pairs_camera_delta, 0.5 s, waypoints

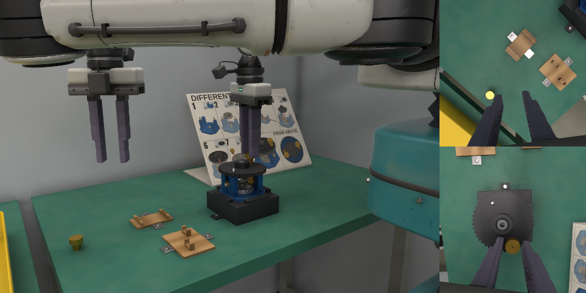R 75 10 862, 2 97 23, -39 -20 90, 32. L -207 18 673, 1 97 23, 100 1 -8, 34. Base. Camera 351, -1 -97 -23

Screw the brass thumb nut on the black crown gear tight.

R: position x=+0 y=+0 z=+1 rotation rx=-0.5 ry=-16.0 rz=-3.7 | L: position x=+0 y=+0 z=+0 | base forward=+0 left=+0 turn_left=+0.0
